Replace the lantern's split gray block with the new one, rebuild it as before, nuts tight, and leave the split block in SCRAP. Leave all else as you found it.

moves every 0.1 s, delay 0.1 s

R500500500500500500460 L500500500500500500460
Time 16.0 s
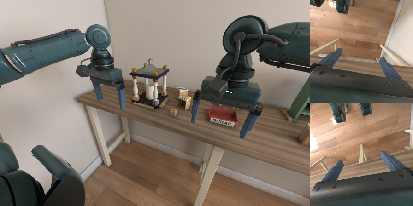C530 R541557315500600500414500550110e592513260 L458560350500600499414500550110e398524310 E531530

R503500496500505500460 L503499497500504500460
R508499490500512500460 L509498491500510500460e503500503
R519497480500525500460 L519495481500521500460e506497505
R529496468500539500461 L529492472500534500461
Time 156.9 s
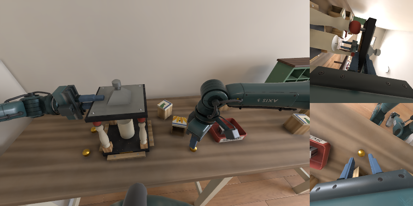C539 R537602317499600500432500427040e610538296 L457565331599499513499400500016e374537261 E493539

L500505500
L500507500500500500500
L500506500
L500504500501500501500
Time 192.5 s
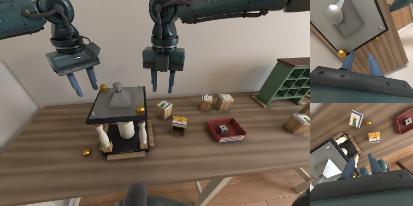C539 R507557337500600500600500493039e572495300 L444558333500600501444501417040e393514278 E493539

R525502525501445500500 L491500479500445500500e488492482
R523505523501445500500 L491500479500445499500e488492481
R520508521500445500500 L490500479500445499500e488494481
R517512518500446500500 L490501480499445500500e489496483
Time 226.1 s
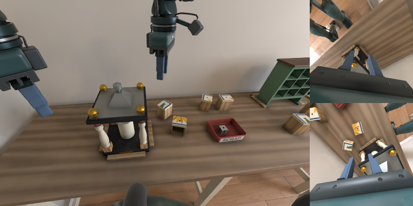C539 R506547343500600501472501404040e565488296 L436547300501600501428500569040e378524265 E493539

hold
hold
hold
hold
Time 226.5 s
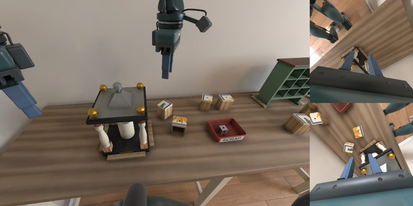C539 R509546342500600500472500404040e567487294 L434546298500600500428500569040e377524263 E493539

hold
hold
hold
hold
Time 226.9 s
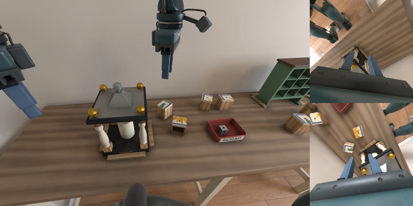C539 R509546342500600500472500404040e567487295 L434546298500600500428500569040e377524263 E493539

hold
hold
hold
hold
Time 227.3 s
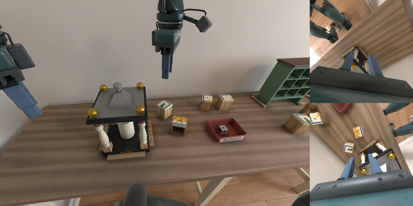C539 R509546342500600500472500404040e567487295 L434546298500600500428500569040e377524263 E493539

done
